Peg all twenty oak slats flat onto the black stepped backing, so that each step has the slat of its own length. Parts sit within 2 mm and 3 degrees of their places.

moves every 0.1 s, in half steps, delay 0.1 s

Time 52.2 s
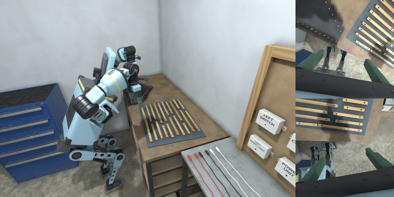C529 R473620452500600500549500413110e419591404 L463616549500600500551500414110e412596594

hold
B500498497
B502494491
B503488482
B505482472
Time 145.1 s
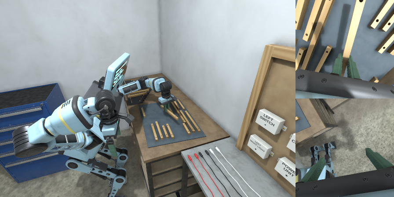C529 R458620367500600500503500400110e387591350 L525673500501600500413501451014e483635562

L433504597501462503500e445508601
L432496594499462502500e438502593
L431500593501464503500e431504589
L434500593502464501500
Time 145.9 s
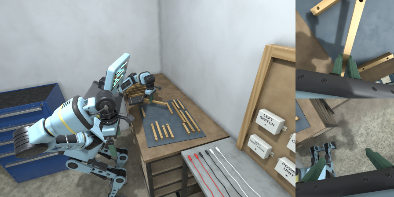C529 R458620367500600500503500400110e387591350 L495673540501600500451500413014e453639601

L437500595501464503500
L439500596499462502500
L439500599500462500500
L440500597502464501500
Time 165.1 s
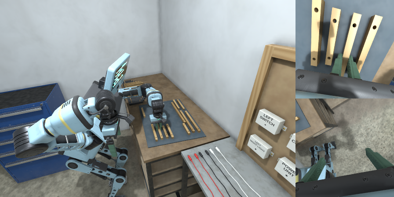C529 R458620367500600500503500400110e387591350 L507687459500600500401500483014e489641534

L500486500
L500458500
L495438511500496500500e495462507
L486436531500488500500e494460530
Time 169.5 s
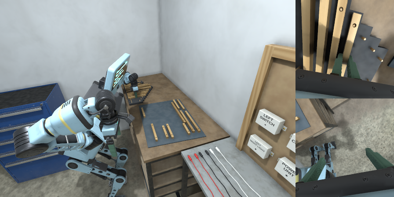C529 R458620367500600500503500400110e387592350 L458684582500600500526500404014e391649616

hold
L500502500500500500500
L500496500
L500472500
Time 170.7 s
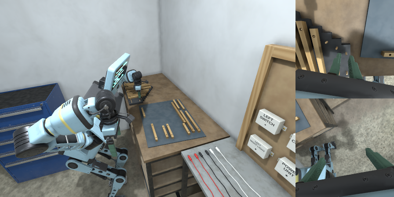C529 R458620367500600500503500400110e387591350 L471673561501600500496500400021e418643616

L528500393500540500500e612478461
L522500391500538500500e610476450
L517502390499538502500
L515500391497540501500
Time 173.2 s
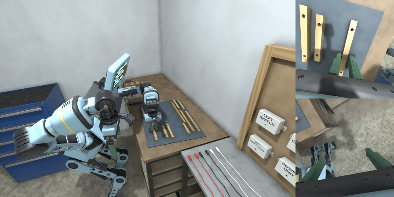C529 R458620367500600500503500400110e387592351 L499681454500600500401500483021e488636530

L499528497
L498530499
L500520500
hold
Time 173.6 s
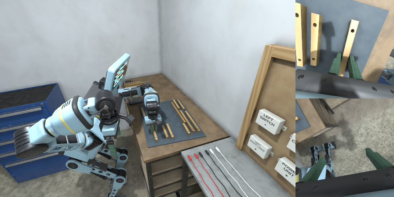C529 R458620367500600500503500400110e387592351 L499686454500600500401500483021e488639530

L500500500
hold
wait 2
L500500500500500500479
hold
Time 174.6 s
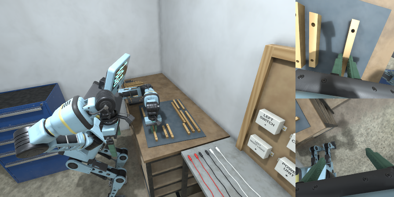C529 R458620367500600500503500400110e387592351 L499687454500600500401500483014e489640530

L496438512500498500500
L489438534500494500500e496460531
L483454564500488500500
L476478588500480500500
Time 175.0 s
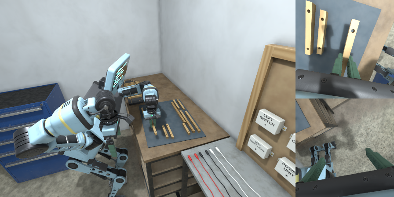C529 R458620367500600500503500400110e387592351 L497675459501600500402500480014e488634533

L472496604500478500500
L471502609502478501500
L473502610502476501500
L475500609501476503500e468502607
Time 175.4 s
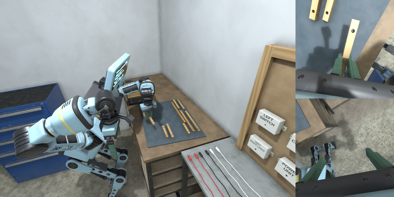C529 R458620367500600500503500400110e387592350 L491673481501600500407501464014e485633553

L479500612501476503500e455502607
L483500612502476501500e447506605
L486502612500478500500e441512600
L490500612500478500500e431512596
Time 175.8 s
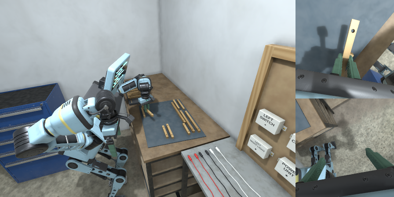C529 R458620367500600500503500400110e387592350 L487673505501600500415500448014e476635576

L493500612502478501500e426514590
L494500610502476501500e420514584
L494500610500476500500e414514575
L492500611500478500500e409516568
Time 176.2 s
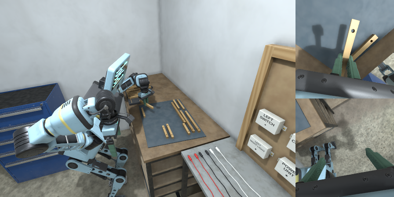C529 R458620367500600500503500400110e387591350 L485673532500600499426500433014e454638600

L487500610502478501500e407516560
L481500608502476501500e403514552
L477500608500476500500
L468500607500478500500
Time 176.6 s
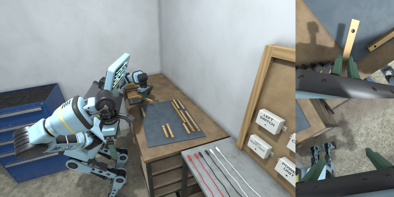C529 R458620367500600500503500400110e387591350 L481673553500600499437500422014e438641610

L460500604502478501500
L454500602503476499500
L451498600503476499500
L447498597500478500500
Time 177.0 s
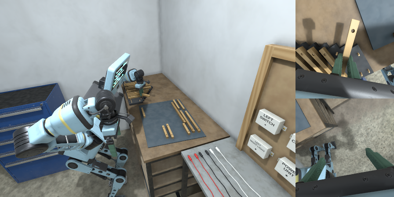C529 R458620367500600500503500400110e387591350 L472673575501600500452500412014e415644616

L447500597500478500500
L447500597502476501500e414514494
L449500596502476501500e419504488
L450500597500478500500e419486483
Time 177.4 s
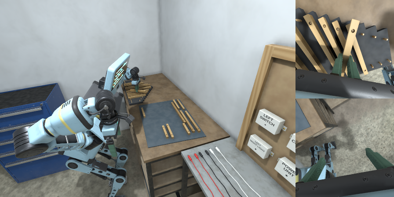C529 R458620367500600500503500400110e387592350 L460673597500600500467500405014e394647616

L453500599500478500500e426472480
L458500603500478500500e439462480
L462500605502476501500e455454481
L464500604502476501500e466450482
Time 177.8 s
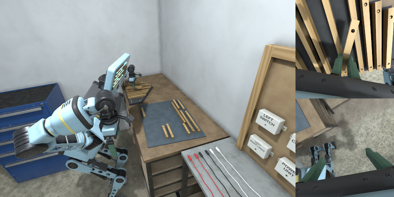C529 R458620367500600500503500400110e387592350 L450673619500600499484499401014e378642612

L469498605501478498500e484466489
L471498606501478498500e499488497
L469500608500476500500e512496504
L471502606502476501500e519504508
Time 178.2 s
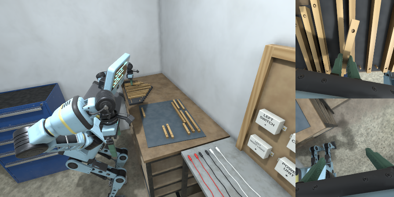C529 R458620367500600500503500400110e387592350 L442673644500600499503499400014e375635610

L472502607502478501500
L472502607500478500500
L475506599500478500500
L480510581503482499500
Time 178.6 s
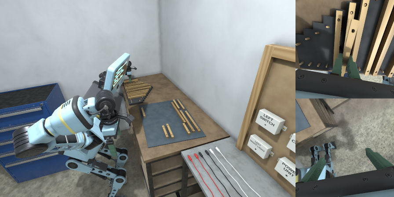C529 R458620367500600500503500400110e387591350 L435673667500600499520499402014e383636613

L487516557503488499500
L494520533502494501500
L500518514
L501508503500498500500
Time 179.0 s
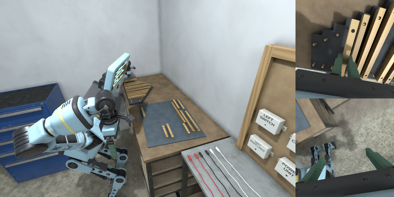C529 R458620367500600500503500400110e387591350 L432677676500600500526500403014e388637614

hold
hold
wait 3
L501500498
hold
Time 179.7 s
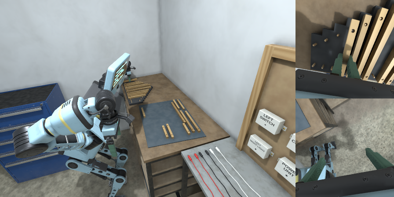C529 R458620367500600500503500400110e387591350 L432677675500600500526500404014e388637614

hold
hold
L500510500
L500518500
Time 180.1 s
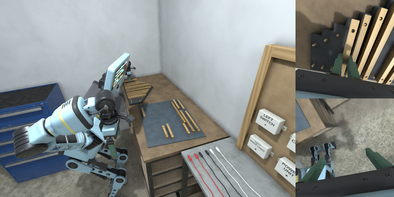C529 R458620367500600500503500400110e387591350 L432677675500600500526500404014e388637614

L500520500
L499518502
L499520502
L500524500
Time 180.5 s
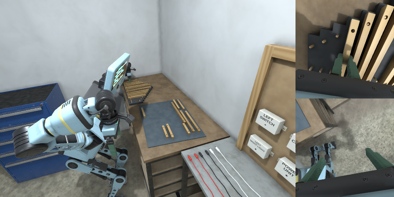C529 R458620367500600500503500400110e387591350 L432682675500600500526500404014e387638614

L501516498
L500506500
hold
hold
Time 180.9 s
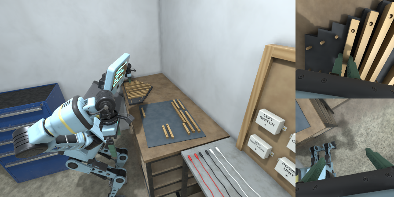C529 R458620367500600500503500400110e387591350 L432684675500600500526500404014e387638614

L500504500500500500510
L500504500500500500507
hold
hold
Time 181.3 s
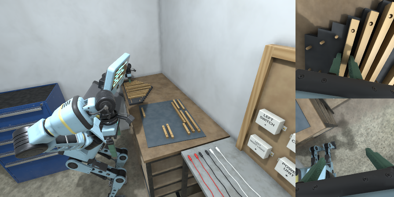C529 R458620367500600500503500400110e387591350 L432684675500600500526500404021e386638614

L500488500
L500458500
L500434500
L498426499
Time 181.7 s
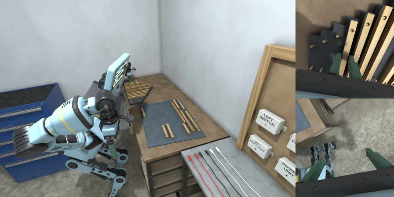C529 R458620367500600500503500400110e387591350 L432678675500600500526500404021e387637614

L500442500
L500472500
hold
hold
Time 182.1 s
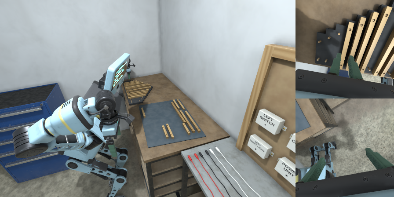C529 R458620367500600500503500400110e387591350 L432668675500600500526500404021e390636614

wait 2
B500499499
B502494497
B503487494
L502498497 B505480491
B506474488
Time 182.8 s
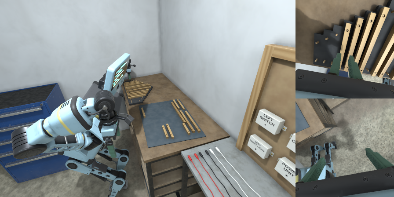C529 R457620365500600500502500400110e387591348 L435669673500600500526500403021e392636612

B508470485
B508467484
B508466484
B508466484
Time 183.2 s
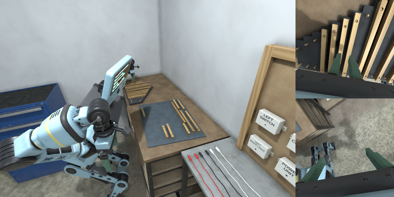C529 R457620349500600500498500400110e385591336 L447668658500600500521500402021e402636599

B508468484
B507472486
B506476488
B505482491
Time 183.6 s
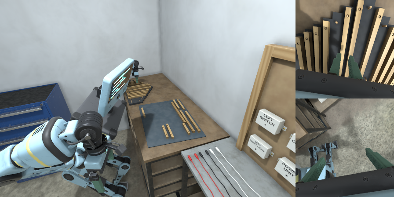C529 R455620332500600500493500400110e383591322 L459668641500600500517500401021e412636585

B503488494
hold
hold
hold
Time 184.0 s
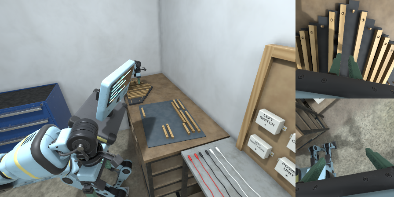C529 R454620324500600500491500400110e381591316 L464668633500600500515500401021e416636578

hold
hold
hold
hold
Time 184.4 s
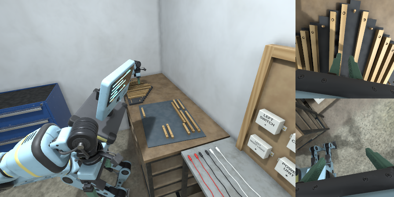C529 R454620325500600500492500400110e382591317 L464668634500600500515500401021e415636579

hold
L514518476500494500500
L530536450500486500500
L541528426500480500500
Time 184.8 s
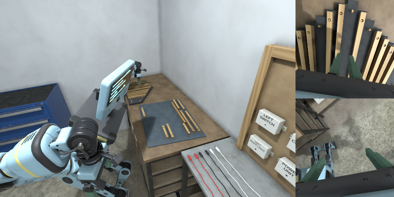C529 R453620325500600500491500400110e382591317 L466671631500600500518500402021e414636578

L550510410500476500500
L554500404500474500500
L557500403498474499500
L557500403498474499500
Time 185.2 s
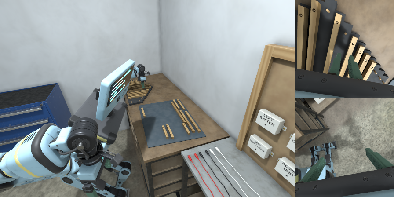C529 R453620325500600500491500400110e382591317 L479673609500600501538501407021e410636578

L557500403499474502500
L556500405499474502500
L556500405498474499500
L553500405498474499500
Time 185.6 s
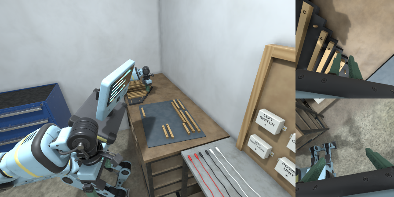C529 R454620325500600500491500400110e382591317 L490674591500600501553501415021e415637579

L554500404500474500500
L556500405500474500500
L558500406498474499500
L556500405498474499500
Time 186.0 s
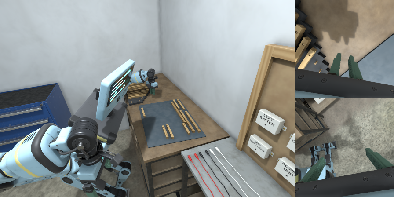C529 R454620325500600500491500400110e382591317 L502674570500600501568501427021e427642579

L556500405500474500500
L555500407500474500500e589530476
L556500405500474500500e589520469
L555498407498474499500e582510466
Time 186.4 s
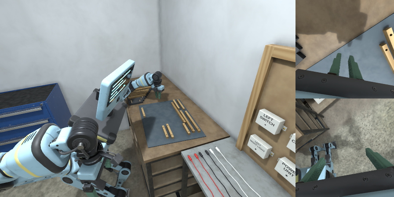C529 R454620325500600500492500400110e382591317 L514674550500600501581500442021e447650576

L556500405498474499500e584506459
L556500405500474500500e580498455
L554502404500476500500e577484451
L554500404498476499500e567470452
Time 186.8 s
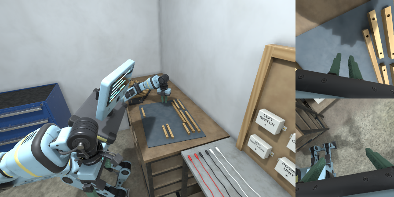C529 R454620325500600500492500400110e381591317 L527674529500600500591500458021e465651567

L554500404498474499500e561462450
L556498405500474500500e563454441
L555500407500474500500e558458438
L556498405499474497500e559470429
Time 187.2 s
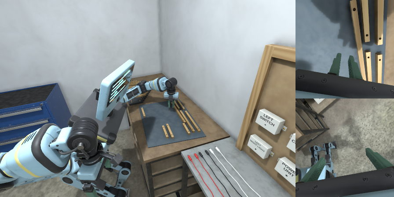C529 R454620325500600500491500400110e382591317 L540674506499600500598501479021e483641551

L556500405498474499500e556484422
L556500405498476499500e554490415
L556500405498476499500e548486409
Re500502500 L554504404500474500500e545492400
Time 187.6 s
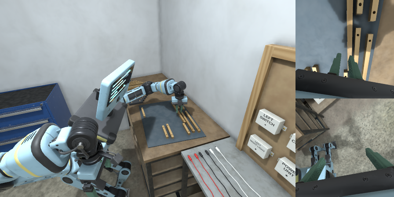C529 R453620325500600500492500400110e381591317 L551673488500600500600500496021e492638538

L553504405501474498500e537494397
L546514420501478498500e531500405
L539520437499484497500e521504424
L523538463498490499500e513516456
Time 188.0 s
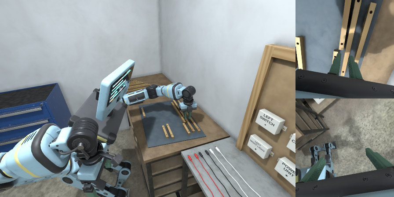C529 R454620325500600500491500400110e382592317 L563676468500600501599500515021e502637512

L514534480498496499500
L503526495
L501512498
hold
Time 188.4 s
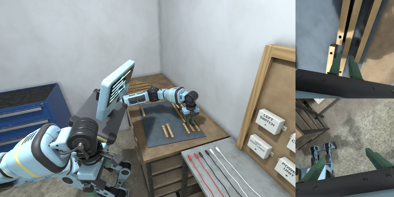C529 R454620325500600500491500400110e382592317 L564681466500600500599500517021e503639510

hold
hold
hold
L499500502
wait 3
L498504503500498500500
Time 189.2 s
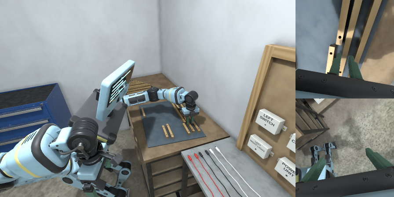C529 R453620325500600500491500400110e382592317 L564681466500600500599500517021e503639510

L497508505
L499514504
L500520500
L500524500
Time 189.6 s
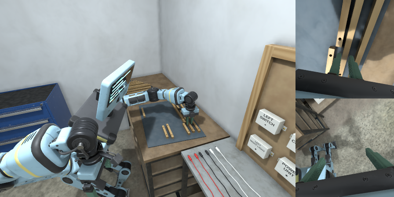C529 R453620325500600500492500400110e382592317 L564684466500600500598500518021e503641511

L500524500
L500514500
hold
L500500500
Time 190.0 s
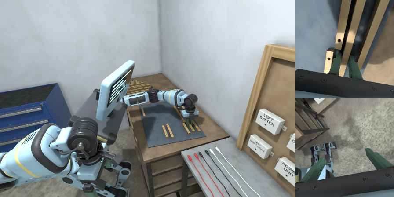C529 R453620325500600500491500400110e382592317 L564687466500600500598500518021e503643512

hold
L500500500500500500479
hold
L500500500
hold
L500496500
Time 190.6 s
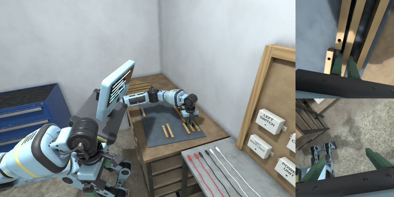C529 R453620325500600500491500400110e382592317 L564687466500600500598500518014e503643512

L500472500
L498444503
L485434519500506500500
L469442537502512501500
